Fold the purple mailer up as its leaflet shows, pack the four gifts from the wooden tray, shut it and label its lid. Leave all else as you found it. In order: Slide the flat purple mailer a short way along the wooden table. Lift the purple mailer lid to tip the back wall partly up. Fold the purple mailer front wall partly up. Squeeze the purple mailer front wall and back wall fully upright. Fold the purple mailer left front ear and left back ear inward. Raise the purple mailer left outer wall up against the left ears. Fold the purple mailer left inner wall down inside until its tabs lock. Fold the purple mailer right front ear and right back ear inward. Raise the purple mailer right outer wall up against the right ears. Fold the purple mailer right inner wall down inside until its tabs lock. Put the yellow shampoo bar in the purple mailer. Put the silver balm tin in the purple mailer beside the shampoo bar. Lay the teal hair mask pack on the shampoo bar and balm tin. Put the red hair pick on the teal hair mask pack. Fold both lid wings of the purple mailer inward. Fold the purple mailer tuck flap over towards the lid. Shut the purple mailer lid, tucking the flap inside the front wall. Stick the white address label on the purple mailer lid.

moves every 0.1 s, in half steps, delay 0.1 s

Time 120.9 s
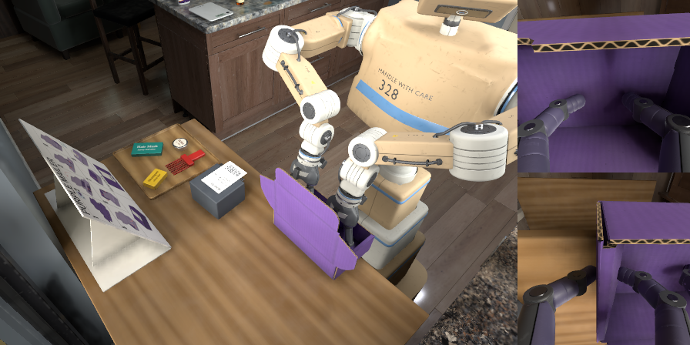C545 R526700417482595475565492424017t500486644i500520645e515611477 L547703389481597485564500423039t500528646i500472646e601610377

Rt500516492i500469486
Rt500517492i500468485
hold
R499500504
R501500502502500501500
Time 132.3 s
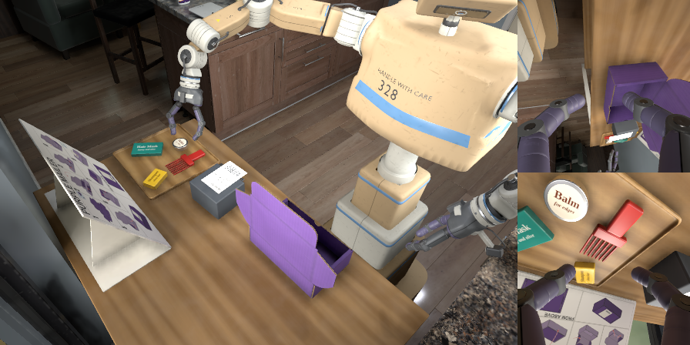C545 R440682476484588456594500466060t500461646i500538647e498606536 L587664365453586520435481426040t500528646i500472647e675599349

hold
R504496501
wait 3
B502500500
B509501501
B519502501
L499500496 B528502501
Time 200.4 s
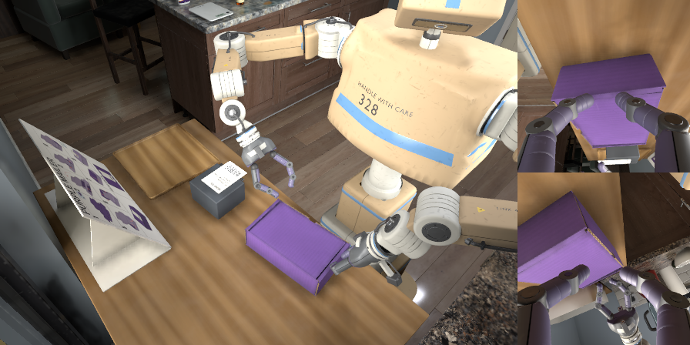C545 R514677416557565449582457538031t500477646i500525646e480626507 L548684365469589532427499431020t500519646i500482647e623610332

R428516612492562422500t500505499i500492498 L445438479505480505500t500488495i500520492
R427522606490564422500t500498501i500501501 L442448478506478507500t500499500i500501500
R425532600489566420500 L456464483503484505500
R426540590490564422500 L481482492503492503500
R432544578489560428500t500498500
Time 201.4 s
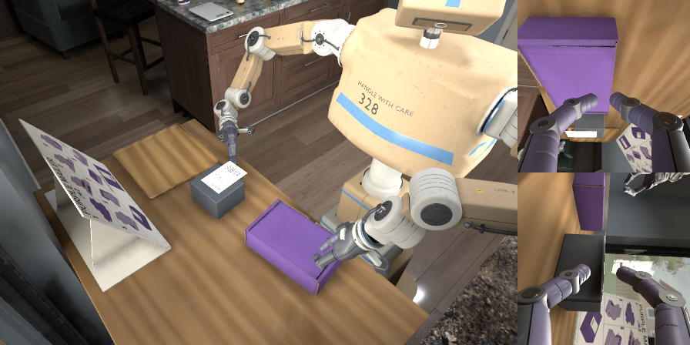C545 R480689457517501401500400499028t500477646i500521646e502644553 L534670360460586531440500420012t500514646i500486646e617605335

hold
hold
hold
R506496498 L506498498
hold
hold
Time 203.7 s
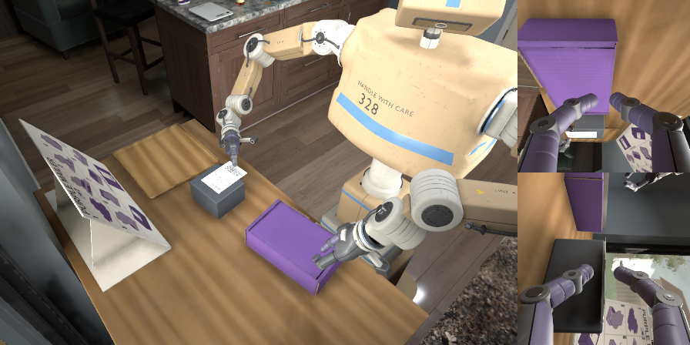C545 R482689445515500401500400500020t500481646i500518647e501648549 L535670359460586531440500420012t500514646i500486646e618605334

Rt500505500i500495500
Rt500505500i500495500
Rt500505500i500495500
Rt500505500i500495500
Rt500505500i500495500
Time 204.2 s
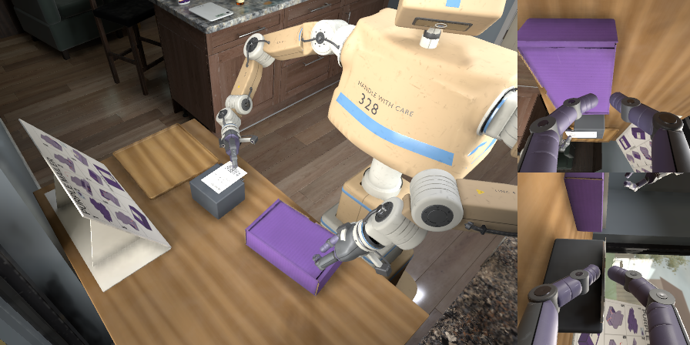C545 R482689445515500401500400500006t500489646i500511647e501648549 L535670359460586531440500420012t500514646i500486646e618605334

Rt500505500i500495500
R502494499t500502500i500497500
R504486501505500495500t500502498i500495497
R507476502512500489500t500505497i500490495
R509470504515500486500t500508496i500488494
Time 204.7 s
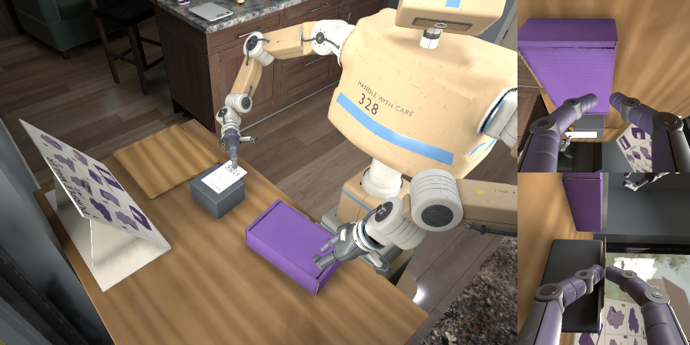C545 R482688445515502401497400498000t500492646i500507646e501646549 L535670359460586531440500420012t500514646i500486646e618605334

R514466507513500488500i500490495
R522454507510500491500t500508496i500489495
R534446503507498494500
R552448484500498500500
R566456460495498503500
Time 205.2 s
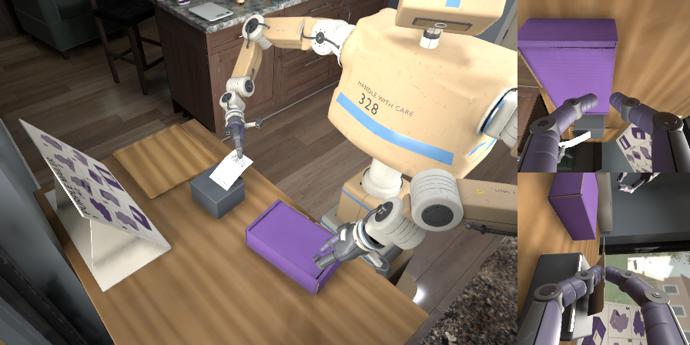C545 R487678446516510402489401488000t500493645i500506646e500634555 L535670359460586531440500420012t500514646i500486646e618605334

R572472436495498503500t500507497
R568488420497496503500e488552464
R566498412499496502500
R564500413499496502500
R564502415
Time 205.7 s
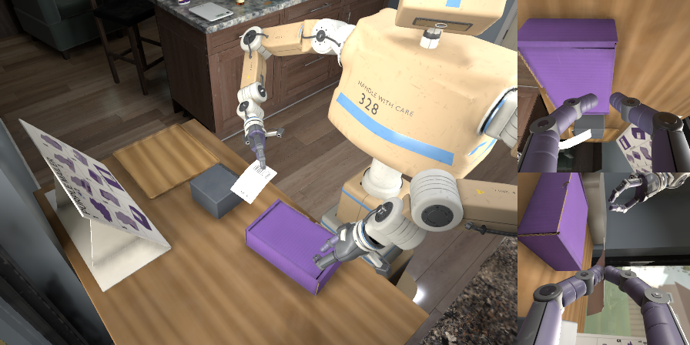C545 R505674427518507402492401491000t500493645i500506646e498642549 L535670359460586531440500420012t500514646i500486646e618605335

R564502415501496502500
R563500415
R560500414501498502500
R558502421498498501500
R551500433498498501500e505538426
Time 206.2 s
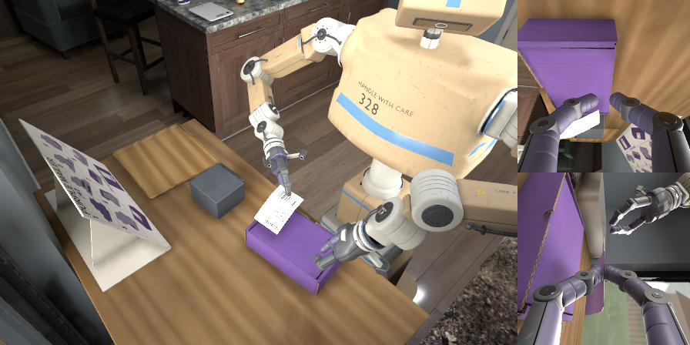C545 R520674405520506402493401492000t500493645i500506646e499660531 L535670359460586530440500420012t500514646i500486646e618605335

R533500460e502518452
R513498486e499504480
Re499500496
hold
R501496502
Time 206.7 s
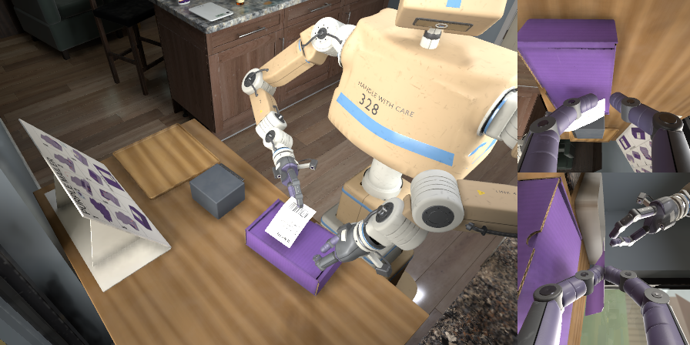C545 R526675397521506402493401493000t500493645i500506646e500665521 L535670359460586531440500420012t500514646i500486646e618605334

hold
R501496502
R499498502
hold
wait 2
R496500491505502488500 L494502516500498500500
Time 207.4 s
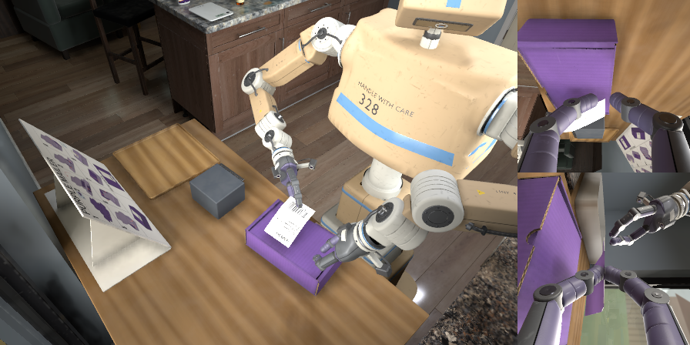C545 R525675397521506402493401492000t500493645i500506646e499665521 L535670359460586531440500420012t500514646i500486646e618605334

R489504480510504477500 L485506531
R492514486516504475500 L481510538500496500500
R499522498521502478500 L481510538498496501500e473498513
R506520507525500479500 L481510538498496501500e473500513
R506514507527500478500 L481510536500496500500
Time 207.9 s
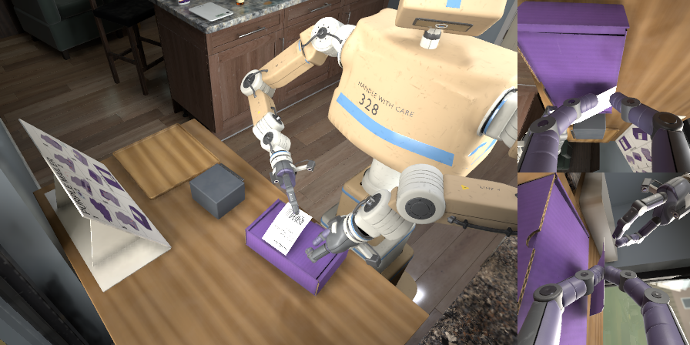C545 R524678395520513403477404482000t500493645i500506646e499665518 L531673366460587529442500419012t500515646i500486646e613606336

R505510505529500476500 L480512534
R503508503529500476500 L481514532500498500500
R502506501531500475500 L481518530
R502504499531500475500 L480522528501498502500
R499502498531500475500 L481526524
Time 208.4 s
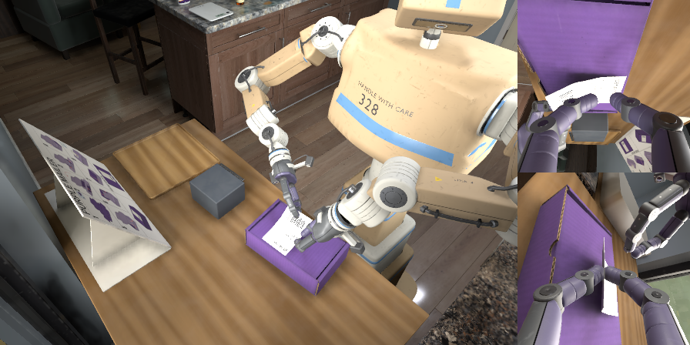C545 R525682396525533409457419459000t500493645i500506646e494660515 L525677374459587528444501417012t500515646i500486646e606608340

R499500496529498476500 L485528521
R497498495529498476500 L490526515
R497496495531500475500 L493526512
R497496495531500475500 L497522505
R497496495527500478500 L501518504
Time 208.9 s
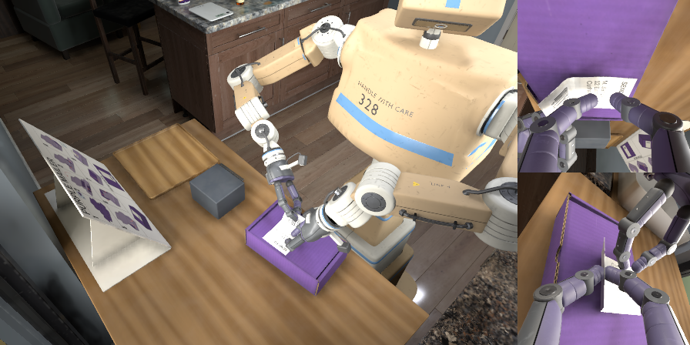C545 R524683395535549420442444441000t500493645i500506646e489652505 L521684379459587528444501417012t500515646i500486646e601613343

R499496496517500487500 L503516503
L502516501
Lt500501501
R500496500500500500500 L503514503i500499501
R500496500 Lt500502501
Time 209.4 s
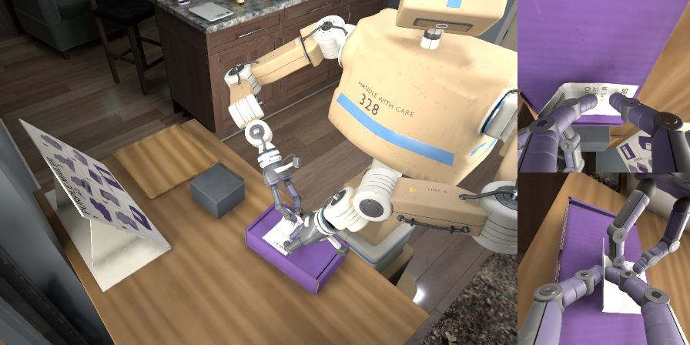C545 R523683394540555427437459434000t500493645i500506646e487649499 L520687379458586528444500417011t500514645i500486646e601615343

hold
Rt500506497i500493497 L505514503498500499500
Rt500502499i500497499 L505514503492500502500t500503502
Rt500499500i500501500 L505514505487500507500i500499502
Rt500497500i500503500 L505514503485500512500t500499500i500502500
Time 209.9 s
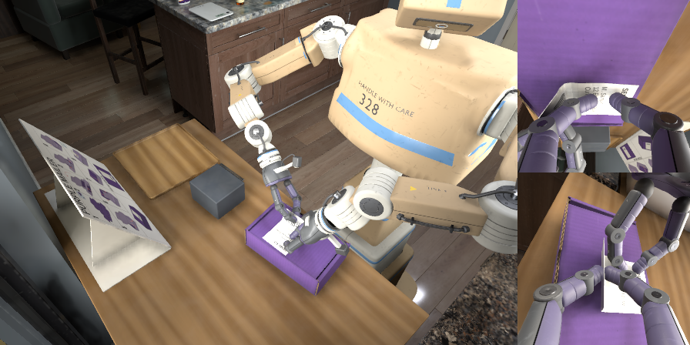C545 R523683394540555427437459434000t500493645i500506646e487649499 L520687379457586526444497417011t500514645i500486645e601615343

Rt500495500i500505500 L504512501485500512500t500495498i500506498
Rt500489500i500510500 L504512499489500507500i500505499
R502496501t500489500i500509501 Li500502501
Rt500490500i500507501 L506508500498500499500t500499500i500499502
Lt500501501i500497502
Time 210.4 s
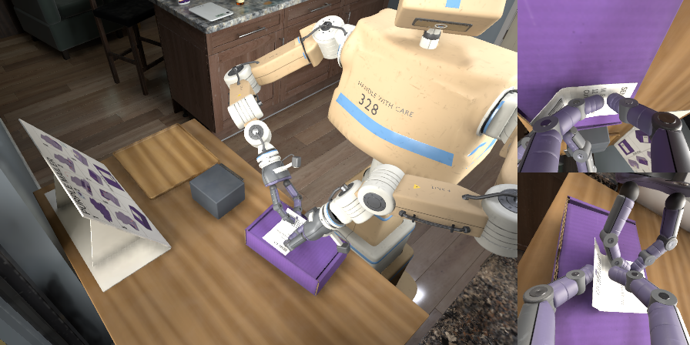C545 R523683394540555427437459434015t500482646i500514646e487649499 L520688380449584518445485418002t500511644i500493643e603616342

Li500496502
Lt500502501i500495503
R505496503t500499500 Li500494503
R510496508t500500501
R514496513t500501500 Lt500503501i500493503
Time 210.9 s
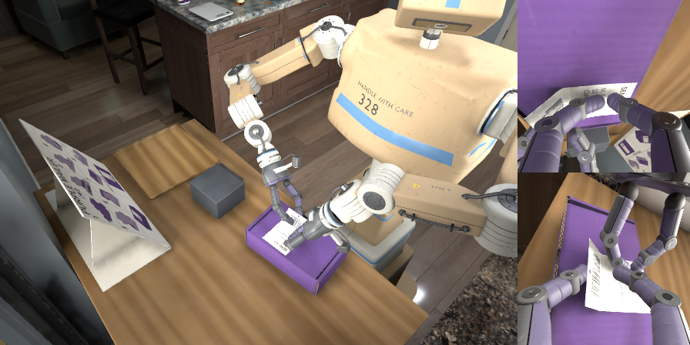C545 R523683394540555427437459434023t500478646i500517647e487649499 L520688380449584518445484418001t500512645i500494643e602616342

R517496518
R517496518t500501500
R517496518
R518496520 Lt500499500i500498502
R518494520t500499500 Lt500496499i500503500
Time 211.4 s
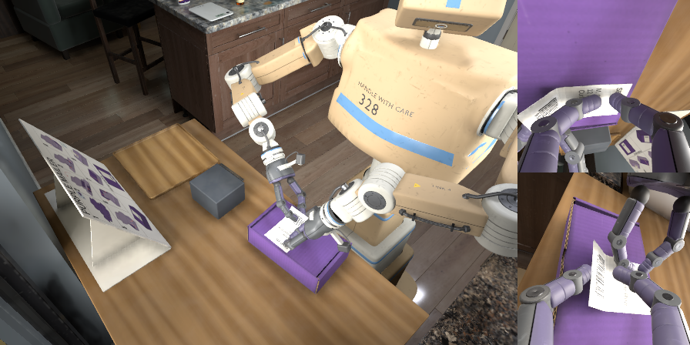C545 R526684397539555427437459435019t500481646i500517647e488650502 L520687380450584519445485418008t500514645i500490644e602616342

R512492524 Lt500494498i500506499
R486480543 Lt500503501i500495503
R459464563498498501500e484462564 Lt500507503i500491505
R433452569495498503500 Lt500509504i500489506
R422448564493498506500t500501499 Lt500503501i500488506
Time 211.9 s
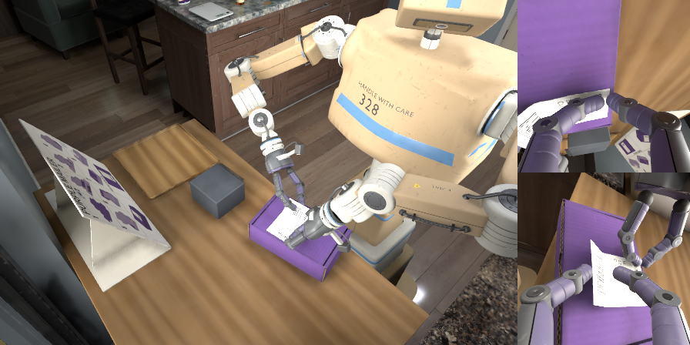C545 R523680405540555426437458435021t500480647i500517647e486647511 L520687380449584519445485418004t500513645i500493643e602615342

R413444554490496511500 Lt500500499i500487506
R413444546489496513500t500502499 L504508499t500499499i500486505
R421446537487496512500t500501500 L504496499i500485506
R433454530488498509500 L505482505i500484506
R463472518493498506500 L511470520i500485505
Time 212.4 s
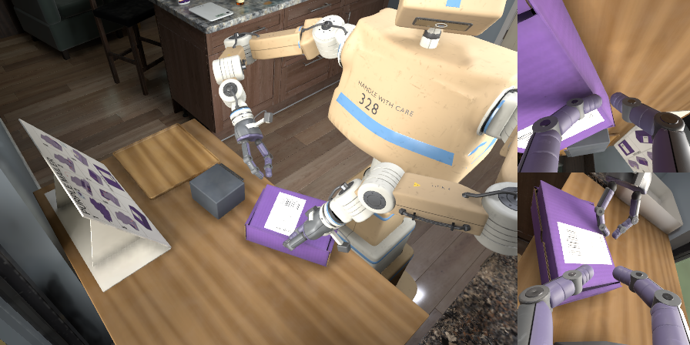C545 R501666419537551422443447438020t500481646i500517647e485635528 L520687379450585518445485418010t500515646i500489646e602615342

R490486509 L517464535
L526474543i500502498
L529492548i500508497
L524516535i500509497
L513532519e492520502
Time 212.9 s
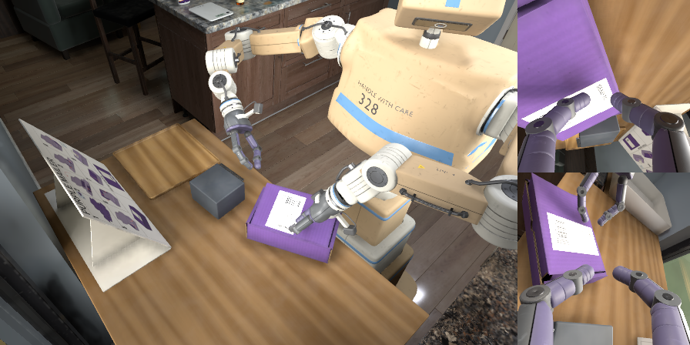C545 R496663421536550421445443439019t500481646i500517647e485633530 L524682388450585518445485418020t500515646i500479649e601612343

L508534506e496516501
L504530501i500501500e498520501
L504518499e499514498
hold
hold
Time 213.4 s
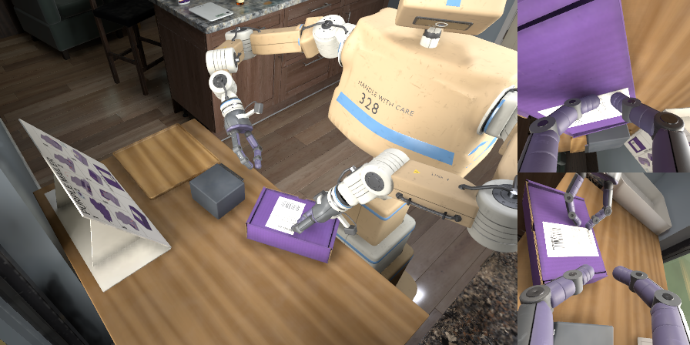C545 R496663421536550421445443439019t500481646i500517647e485633530 L526687392450584519445485418010t500515646i500489644e601615343

Li500495503
Li500495504
Li500494504
hold
Li500493505
R503498497
R503500497 Li500492505
Li500492505
